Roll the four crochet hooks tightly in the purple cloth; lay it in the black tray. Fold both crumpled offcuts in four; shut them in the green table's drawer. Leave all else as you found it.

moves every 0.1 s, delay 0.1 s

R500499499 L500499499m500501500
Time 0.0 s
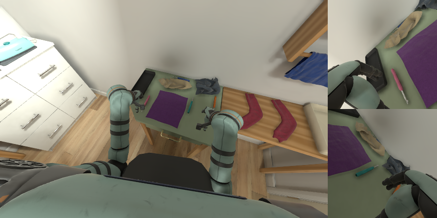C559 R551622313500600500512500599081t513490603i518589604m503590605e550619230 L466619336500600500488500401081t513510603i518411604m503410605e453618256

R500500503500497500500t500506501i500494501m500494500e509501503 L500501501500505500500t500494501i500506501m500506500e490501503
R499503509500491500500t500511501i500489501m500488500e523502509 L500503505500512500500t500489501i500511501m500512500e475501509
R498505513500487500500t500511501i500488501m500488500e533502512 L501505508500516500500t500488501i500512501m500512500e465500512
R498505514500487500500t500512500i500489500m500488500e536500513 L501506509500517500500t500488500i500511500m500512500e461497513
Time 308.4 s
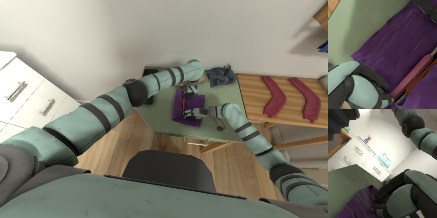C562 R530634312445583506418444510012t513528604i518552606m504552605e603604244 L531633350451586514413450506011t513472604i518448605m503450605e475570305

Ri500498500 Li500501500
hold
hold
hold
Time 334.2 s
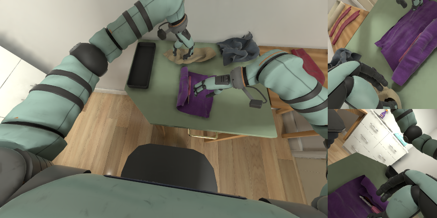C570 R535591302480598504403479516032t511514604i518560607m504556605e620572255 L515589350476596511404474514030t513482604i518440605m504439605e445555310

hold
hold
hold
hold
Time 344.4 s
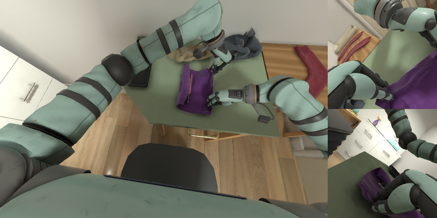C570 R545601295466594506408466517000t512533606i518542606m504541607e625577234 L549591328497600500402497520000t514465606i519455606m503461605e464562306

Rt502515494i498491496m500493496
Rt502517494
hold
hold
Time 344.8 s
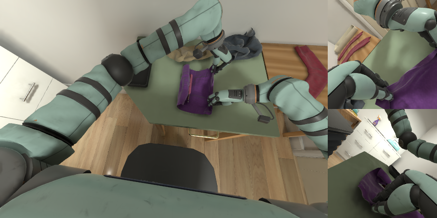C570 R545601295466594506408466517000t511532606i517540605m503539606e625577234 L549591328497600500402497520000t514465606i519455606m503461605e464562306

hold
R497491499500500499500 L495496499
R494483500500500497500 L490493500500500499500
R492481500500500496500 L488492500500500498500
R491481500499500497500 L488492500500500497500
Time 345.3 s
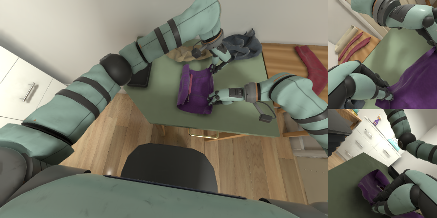C570 R544598295468595506407468517000t511532606i517540605m503539606e626575237 L547590328497600500402497520000t514465606i519455606m503461605e461562306

R487481501499499497500 L486491501499500497500
R482481501499499496500 L483490501499499497500
R480482501499499495500 L481489502499499497500
R479483501499499495500 L481489502499499496500
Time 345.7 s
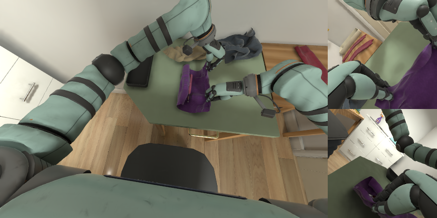C570 R539590296474596504405473517000t511532606i517540605m503539606e626570246 L542586329502600500402502519000t514465606i519455606m503461605e455563307

R479487501500499496500 L481492501499499496500
R478491501500499496500 L480493501499499496500
R477493501499499496500 L479494501499499496500
R478494502499499496500 L478495502499499495500
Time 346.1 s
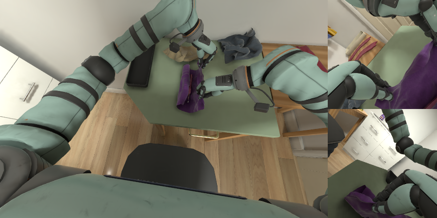C570 R530585296480598503403480516000t511532606i517540605m503539606e621566258 L534583330508600499402508518000t514465606i519455606m503461605e446565307

R479497502499499495500 L478498502499499495500
R479500501500499495500 L479501502499499496500
R479502501500500495500 L479502502499499496500
R481502501499500495500e480501521 L481502501499499496500
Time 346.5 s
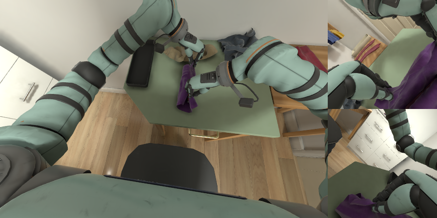C570 R521585297488599501402488514000t511532606i517540605m503539606e614565269 L525583331515599498402515516000t514465606i519455606m503461605e437569305

R489500500499500496500 L488501500
R496499499
L500499499500500500500
hold
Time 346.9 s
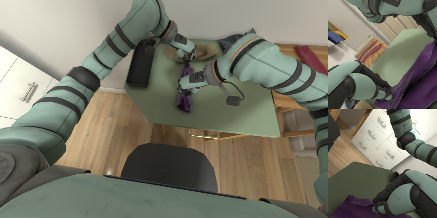C571 R516585298493600500401493515000t511532606i517540605m503539606e609564275 L520583331519598497403519515000t514465606i519455606m503461605e432571303

hold
hold
hold
R493502500500500498500 L493502501500500498500
R486506500500500496500 L485506502500500496500
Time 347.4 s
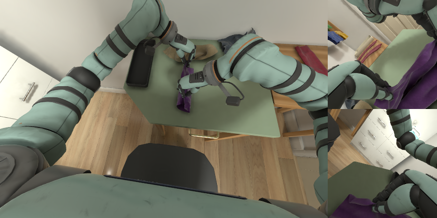C570 R516586298493600500401493515000t511532606i517540605m503539606e609564275 L520584331519598497403519515000t514465606i519455606m503461605e432571303

R482507499500500496500 L482509503499500495500
R482507499499500496500 L483509503499500495500
R486509499499500495500 L486510502499500496500
R490510500500500495500 L489511501500500497500
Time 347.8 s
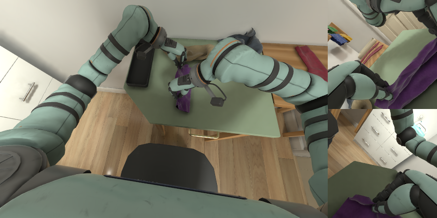C571 R509590298500600499401500515000t511532606i517540605m503539606e602564281 L513588333526596496405527515000t514465606i519455606m503461605e426576299

R492510499500500496500 L490513500500500497500
R492510499499500496500 L491513500499500497500
R493510500500500496500 L493512500499500497500
R495509500500500497500 L495510500500500498500
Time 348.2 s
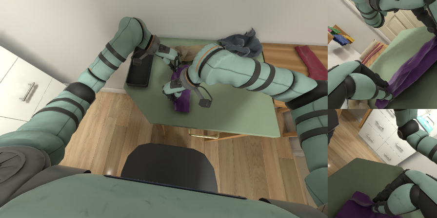C570 R506595298507600498401507514000t511532606i517540605m503539606e596565284 L509594333531595495406531514000t514465606i519455606m503461605e423581295

R497509499500500497500 L496510499500500498500
R497508499500500497500 L497509499500500498500
R498504499 L498505499
R499500499
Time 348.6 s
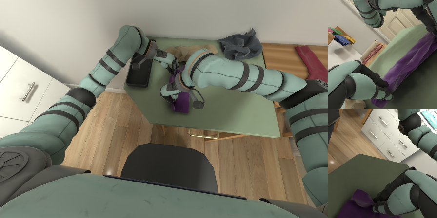C570 R504599298511599498402512514000t511532606i517540605m503539606e593566285 L507599333534594495407534514000t514465606i519455606m503461605e422585292

hold
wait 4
L501498500
hold
hold
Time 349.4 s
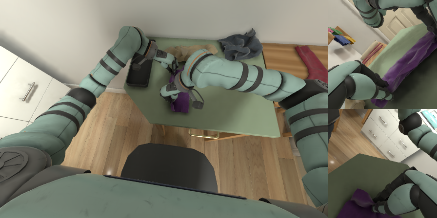C570 R504599298511599498402511515000t511532605i517540605m503539606e593566286 L507599334534594495407534514000t514465606i519455606m503461605e422585292

hold
R499501499 L499501499
R498503499 L498503499
R498504500 L498504498
R498504500 L498504498
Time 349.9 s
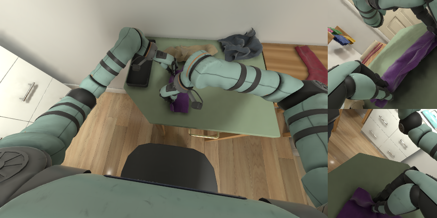C570 R504600298511599498402511515000t511532605i517540605m503539606e592567285 L507600334534594495407534514000t514465606i519455606m503461605e422585292

R499505499 L500504499
R501504498e499507496 L501504499
R502502499e500506497 L501502499
hold
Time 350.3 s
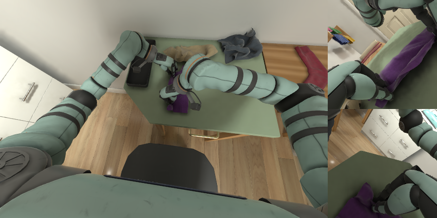C570 R504603298511599498402512514000t511532605i517540605m503539606e592569285 L507603333534594495407534514000t514465606i519455606m503461605e422587291

hold
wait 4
R501498498
hold
R500499499
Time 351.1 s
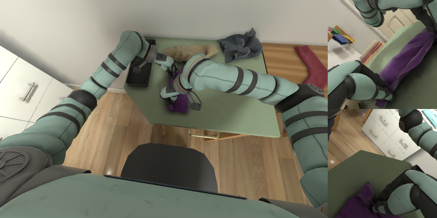C571 R504603298511599498402511515000t511532605i517540605m503539606e592570284 L507603333534594495407534514000t514465606i519455606m503461605e422587291

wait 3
Rt503510497i500497499m501500499 Lt500490497i498506498m500499500
Rt502499499i501507501m500509500 Lt499502499i499495500m500490500
Rt502492499i501513501m500514500 Lt499511499i499493499m500486500
R500498499t502490499i501515500m501513500 Lt499512498i499488499m501487500
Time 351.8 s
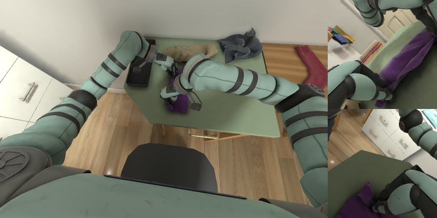C571 R504603298511599498402511515000t511532605i517542605m503542606e592570284 L507603333534594495407534514000t514464606i519454607m503459605e422587291

Ri500510499m501510500 Lt499512499i499491499m500490500
Ri500506499m500505499 Li500495500
Li500499500m500498500
Lt500504500
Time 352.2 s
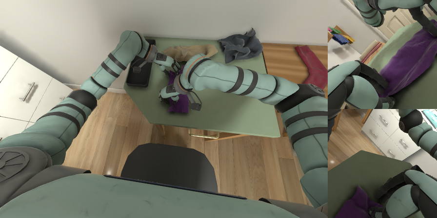C570 R504603298511599498402511515019t513523604i518555605m504555605e592570284 L507603333534594495407534514018t512475604i518444605m503445605e422587291

Lt500503501
R499498499 L499499499t500503501
Lt500503501
hold
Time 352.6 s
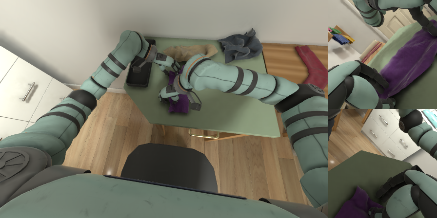C570 R504603298511599498402511515021t513523604i518556605m503556605e592569284 L507603333534594495407534514019t513476604i518444605m504445605e422587291

Lt500504501
L499498499
hold
R499498499 L499498499
R498493499 L498494499500500501500
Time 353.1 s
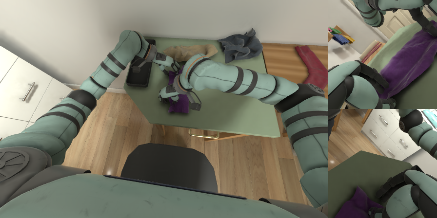C570 R504603298511599498402511515021t513523604i518556605m503556605e592569284 L506602333534594495407534514021t512477604i518444605m504445605e422587291

R497488500 L497489500t501503501
R497486500500500501500 L496486500501500502500t500499500
R499486499500500502500 L497486500501500503500
R504484496501500504500 L502484502501500504500t500497499
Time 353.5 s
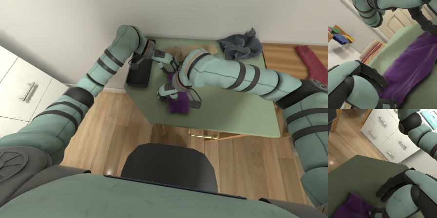C571 R502598299510599498402510515021t513523604i518556605m503556605e591567286 L505598334531595495406531515023t513479605i518444605m504445605e420584292

R509483493501500506500 L507482505501500506500
R512482493501500506500 L510481506501500507500
R512483494501500506500 L509482506501500506500
R507489495500500504500 L505488503501500504500
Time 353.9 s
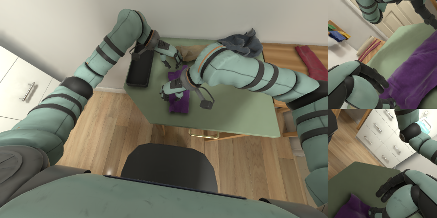C571 R506591297502600500401502515021t513523604i518556605m503556605e597565284 L507591336523597496404523515020t513477604i518444605m504445605e423577298

hold
hold
hold
hold
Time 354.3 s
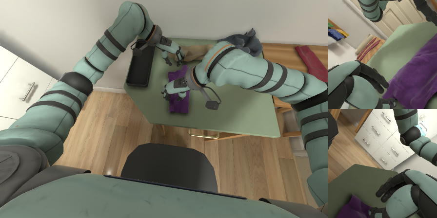C571 R507590296500600499401500515021t513523604i518556605m503556605e600565282 L508590337520598497403520515020t513477604i518444605m504445605e424574300

hold
R503500499t499494500i500506500m500506500 L505500499500500502500t500506500i500494500m500494500e509501501
R506501499t499488500i500512500m500512500 L510501500500500504500t500512500i500489500m500488500
R508501499t500484500i500516500m500516500 L513500500501500504500t500517500i500484500m500484500
R508501499t500486500i500514500m500514500 L512501500501500504500t500517500i500484500m500484500
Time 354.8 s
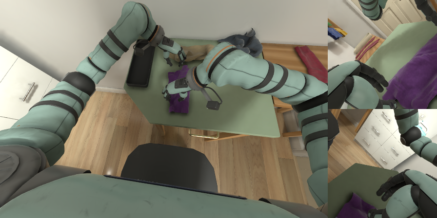C570 R508590296500600499401500515031t513518604i518561605m503561605e601565281 L510590337517598497403518515030t513482604i518439605m504439605e427574301

R507501498 L511501500501499504500m500489500
R507501498 L511500500501499505500
R507501499t500498500e505505494 L511500500501500505500
R507501499 L512500499501500504500
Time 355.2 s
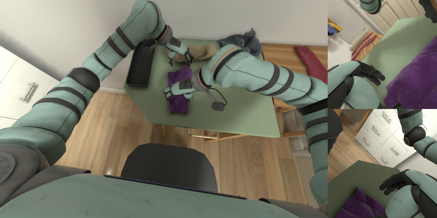C570 R512591296500600500401500515058t513505604i518575605m503575605e604565279 L515592338511599498402511515062t513498604i518424606m503424605e432571303

R507501499 L512501499501500504500
R507501499 L511501500501500504500
R507501498 L511501500501500504500
R506501498 L510500500501500504500
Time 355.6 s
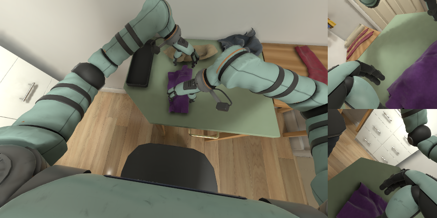C570 R515592296500600499401500515059t512503604i518575605m503575605e606566276 L520593338504600499401504515063t513499604i518423606m503423605e438569305

R504503499 L506502499501500503500
R501505499 L502504499
R499506499 L500506499
R499505499 L499505499
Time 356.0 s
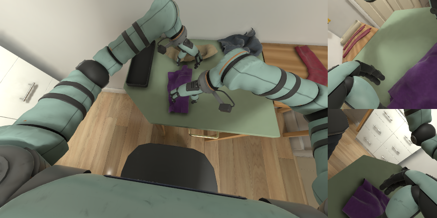C570 R517594296500600500401500515059t512503604i518575605m503575605e608567274 L523594339500600500401500515063t513499604i518423606m503423605e441568306

L499502499
hold
hold
R499504499 L500503499500498499500
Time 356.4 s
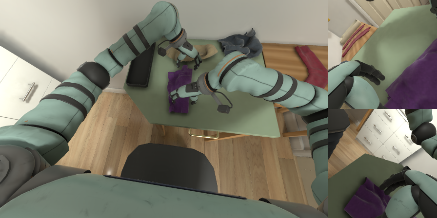C570 R517596296500600499401500515059t512503604i518575605m503575605e608568274 L523596339500600500401500515063t513499604i518423606m503423605e441569306

R499509499 L500508498500496499500
R500510499 L500510498500496499500
R500509499 L499509498500496499500
R500507499 L499507498
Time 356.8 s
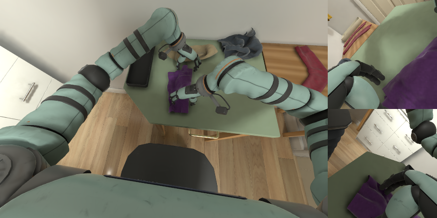C570 R517599296500600499401500515059t512503604i518575605m503575605e608571273 L523599338501600500401501511063t513499604i518423606m503423605e441571304

R499504499 L499504499
R499503500 L500502499
R499503499 L500502499
R499502499 L499503499
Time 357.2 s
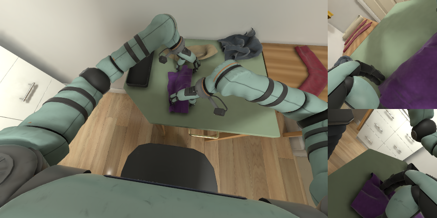C570 R517602296500600500401500515059t512503604i518575605m503575605e607573272 L523602338501600500400501508063t513499604i518423606m503423605e440573303

R500502499 L499503499
R500501499
hold
hold
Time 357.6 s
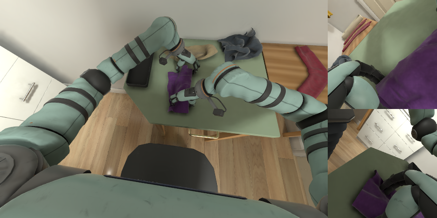C570 R517604296500600499401500515059t512503604i518575605m503575605e607573271 L523604338501600500400501508063t513499604i518423605m503423605e440574303

Rt500506500i500494500m500495500 Lt500494500i500504500m500505500
hold
Rm500495500 Lt500494500i500504500m500505500
Rt500505500i500495500m500495500 Lt500495500i500504500m500505500
Rt500505500i500495500m500495500 Lt500495500i500504500m500505500
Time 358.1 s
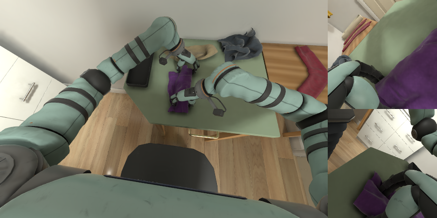C570 R517604296500600499401500515049t513508604i518570605m503571605e607573271 L523604338501600500400501508054t513494604i518427605m504428605e440574303

Ri500495500m500495500 Lt500495500i500504500m500505500
Rt500504500i500495500m500495500 Lt500495500i500505500m500505500
Rt500504500i500495500m500495500 Li500505500m500505500
Rt500504500i500495500m500495500 Lt500496500i500505500m500505500
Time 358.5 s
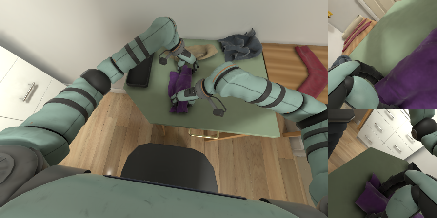C570 R517604296500600499401500515039t513513604i518564605m503565605e607573271 L523604338501600500400501508043t513488604i518432605m504434605e440574303

Rt500504500i500495500m500495500 Lt500496500i500505500m500505500
Rt500504500i500495500m500495500 Lt500496500i500505500m500505500
Rt500504500i500495500m500495500 Lt500496500i500506500m500505500
Rt500504500i500495500m500495500 Lt500496500i500506500m500505500
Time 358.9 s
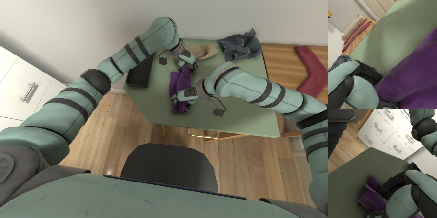C570 R517604296500600499401500515028t513518604i518558605m503559605e607573271 L523604338501600500400501508032t513484604i518438606m504440605e440574303

Rt500504500i500495500m500495500 Lt500496500i500506500m500505500
Rt500505500i500495500m500495500 Lt500496500i500506500m500505500
Rt500505500i500495500m500495500 Lt500496500i500506500m500505500
Rt500505500i500495500m500495500 Lt500496500i500506500m500505500
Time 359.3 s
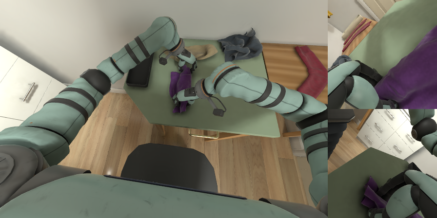C570 R517604296500600499401500515018t513522605i518552605m503554605e607573271 L523604338501600500400501508022t513480605i518445606m504446605e440574303

Rt500505500i500495500m500495500 Lt500495500i500507500m500505500
Rt500505500i500495500m500495500 Lt500495500i500507500m500505500
Rt500505500i500494500m500494500 Lt500495500i500507499m500505500
Rt500505500i500494499m500494500 Lt500494500i500508499m500505500
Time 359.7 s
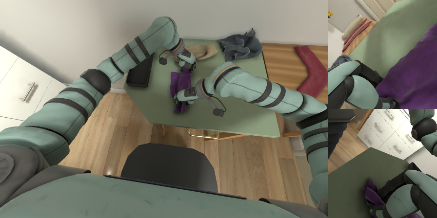C570 R517604296500600499401500515007t513527605i518546606m503548606e607573271 L523604338501600500400501508011t513475605i518452606m504452605e440574303

Rt500506500i500494499m500494500 Lt500494500i500507499m500505500
Rt500506499i500495498m500494499 Lt500494500i500506499m500505500
Ri500497499 Lt500492499i500506498m500506500
Rt500510497i499495498m501496498 Lt500493498i499505498m500502499
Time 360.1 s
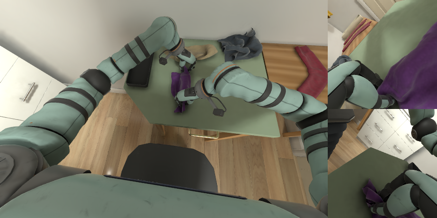C570 R517604296500600500401500515001t513529606i518542605m503543606e607573271 L523604338501600500400501508003t513472606i518456606m504457606e440574303

Rt501515495i499493497m501494497 Lt501487496i499508497m500503498
Rt501518494i498491496m501493497 Lt501482494i498511496m500504497
Lt501481494i498511496m500505498
Lt501483495i498509496m500504498
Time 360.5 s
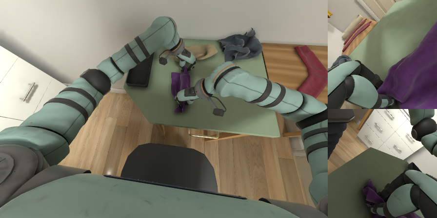C570 R517604296500600500401500515000t513529606i518540605m503543606e607573271 L523604338501600500400501508000t512472606i519459605m503460605e440574303

Ri500491496 Lt501486496i499508497m501503499
Lt501489497i500506498m501502499
hold
hold
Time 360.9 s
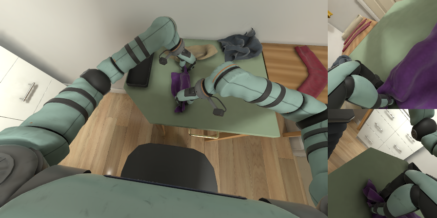C570 R517604296500600500401500515000t512530605i517542605m503542606e607573271 L523604338501600500400501508000t512471606i518459605m504460605e440574303

hold
hold
hold
hold
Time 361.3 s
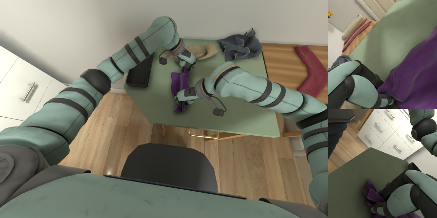C570 R517604296500600500401500515000t512530605i517542605m503542606e607573271 L523604338501600500400501508000t512471606i518459605m504460605e440574303

hold
hold
R500499500
L500498498
hold
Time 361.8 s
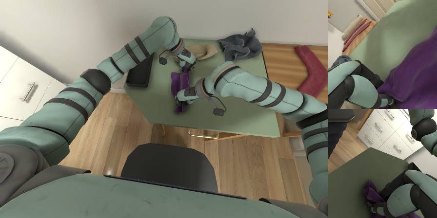C570 R517603296500600500401500515000t512530605i517542605m503542607e607573271 L523604338501600500400501508000t512471606i518459605m504460605e440574303

hold
hold
R499499500
hold
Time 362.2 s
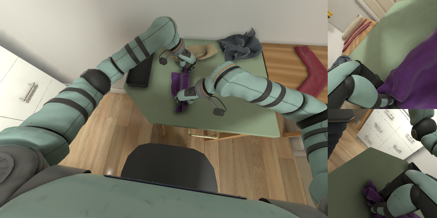C570 R517603296500600500401500515000t512530605i517542605m503542607e607573271 L523604338501600500400501508000t512471606i518459605m504460605e440574303

hold
hold
hold
hold
hold
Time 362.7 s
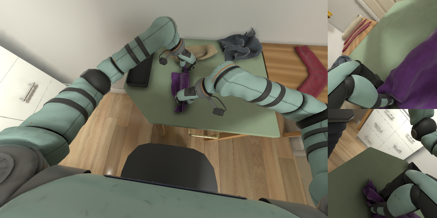C570 R517603296500600499401500515000t512530605i517542605m503542606e607573271 L523604338501600500400501508000t512471606i518459605m504460605e440574303

hold
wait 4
R500497499 L499497498
R500496499 L499495498
R499495500 L499494499
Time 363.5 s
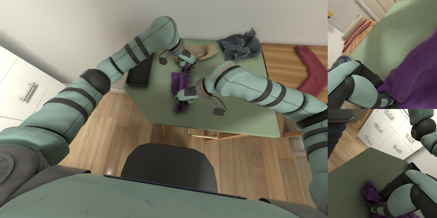C570 R517603296500600499401500515000t512530605i517542605m503542607e607573271 L523603338501600500400501508000t512471606i518459605m504460605e440574303

R499494500 L499494499
R500494499 L500495499
R500494499 L500494499
R499494499 L499493498
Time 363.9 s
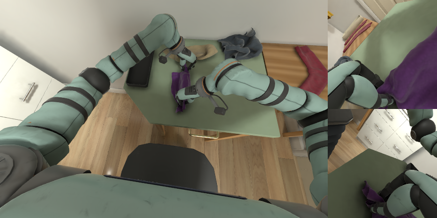C570 R517601296500600499401500515000t512530605i517542605m503542607e608572272 L523602338501600500400501508000t512471606i518459605m504460605e440573303

R499493500 L499493498
R499493500 L499493499
R499493500 L498492499
R499493499 L498492499
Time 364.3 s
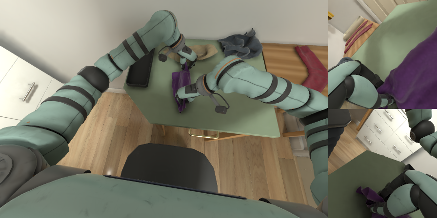C570 R517599296500600499401500515000t512530605i517542605m503542607e608570273 L523599338501600500400501508000t512471606i518459605m504460605e440572304

R499493499 L498493499
R499493500 L498493499
R499493500 L499493498
hold
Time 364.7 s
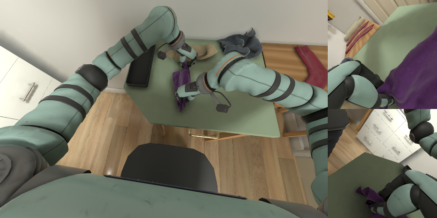C570 R516597297500600499401500515000t513530605i517542605m503542607e607569274 L522597338501600500400501508000t512471606i518459605m504460605e439570305

hold
L499498499
hold
Lt501488497
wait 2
